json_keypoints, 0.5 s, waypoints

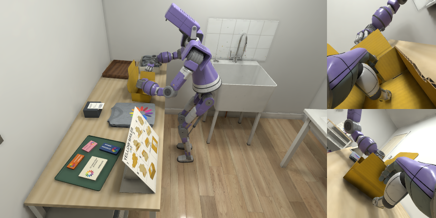R 430 -209 889, 27 60 -75, 7 76 64, 45, tips 14 17 124, 21 77 125, 4 77 125, -12 78 122. L 433 -73 833, -4 -43 -90, 8 90 -44, 55, tips 15 -12 124, 21 -82 125, 4 -82 125, -13 -83 122. Base. Camera 229 1553 1796, 2 -80 -60, -100 -4 3
{"right": {"points": [397.6, -281.8, 979.1, 427.7, -234.4, 868.2, 432.5, -184.6, 909.9], "thumb": [14.4, 16.9, 124.2], "index": [21.2, 76.8, 125.2], "middle": [3.7, 77.2, 125.2], "ring": [-12.4, 77.5, 122.0]}, "left": {"points": [437.5, -21.3, 940.9, 436.2, -39.8, 816.6, 430.3, -107.2, 849.3], "thumb": [15.2, -12.3, 124.5], "index": [20.9, -82.5, 125.3], "middle": [4.4, -82.4, 125.2], "ring": [-12.6, -82.8, 121.7]}, "base": [0.0, 0.0, 0.000]}

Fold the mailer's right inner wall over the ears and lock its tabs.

{"right": {"points": [399.8, -258.9, 986.8, 429.9, -212.1, 875.2, 434.9, -160.6, 918.6], "thumb": [15.4, 15.5, 124.2], "index": [21.1, 77.6, 125.2], "middle": [3.7, 78.2, 125.2], "ring": [-12.4, 78.7, 122.0]}, "left": {"points": [437.4, -21.1, 938.7, 436.0, -38.0, 813.5, 429.9, -108.8, 848.0], "thumb": [15.3, -8.3, 124.7], "index": [20.9, -82.3, 125.3], "middle": [4.4, -82.5, 125.2], "ring": [-12.6, -83.2, 121.7]}}
